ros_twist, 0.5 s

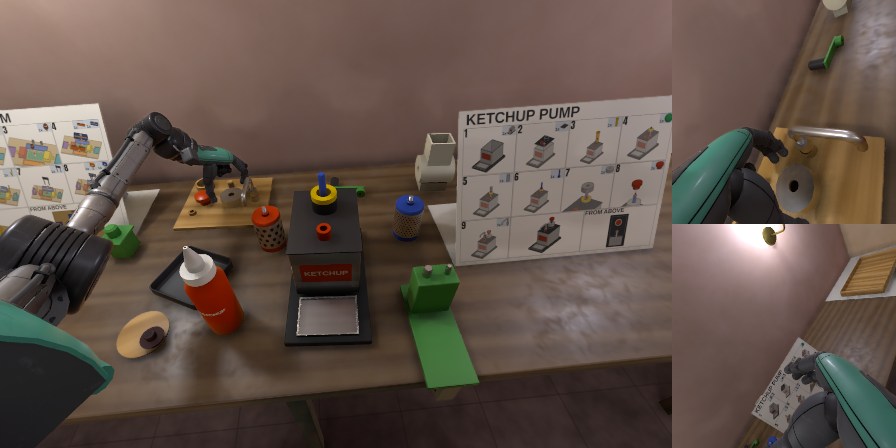R 421 -265 584, 45 82 -37, 79 -55 -26, 96, tips 15 -12 123, 21 106 124, 4 106 125, -13 107 122, -28 104 102. L 584 528 49, -1 -1 -100, -94 35 0, 75, tips 15 -1 124, 23 -91 125, 6 -91 125, -10 -40 66, -21 -39 60. Base. Head 22 39. Camera 125 32 518, 65 29 -70, 37 -93 -4

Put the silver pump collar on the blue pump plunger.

right_twist: {linear: {x: 0.000, y: 0.000, z: 0.000}, angular: {x: 0.00, y: 0.00, z: 0.00}}
right_gripper: {position: 0.096}
right_thumb: {thumb_x: 0.000, thumb_y: 0.000, thumb_z: 0.000}
right_index: {index_x: 0.000, index_y: 0.000, index_z: 0.000}
right_middle: {middle_x: 0.000, middle_y: 0.000, middle_z: 0.000}
right_ring: {ring_x: 0.000, ring_y: 0.000, ring_z: 0.000}
right_little: {little_x: 0.000, little_y: 0.000, little_z: 0.000}
left_twist: {linear: {x: 0.000, y: 0.001, z: -0.037}, angular: {x: 0.00, y: 0.00, z: 0.00}}
left_gripper: {position: 0.059}
left_thumb: {thumb_x: 0.000, thumb_y: -0.012, thumb_z: 0.000}
left_index: {index_x: 0.000, index_y: 0.015, index_z: 0.000}
left_middle: {middle_x: 0.000, middle_y: 0.016, middle_z: 0.000}
left_ring: {ring_x: 0.000, ring_y: 0.000, ring_z: 0.000}
left_little: {little_x: 0.000, little_y: 0.000, little_z: 0.000}
cmd_vel: {linear: {x: 0.000, y: 0.000}, angular: {z: 0.000}}
head: {pan: 0.00, tilt: 0.00}
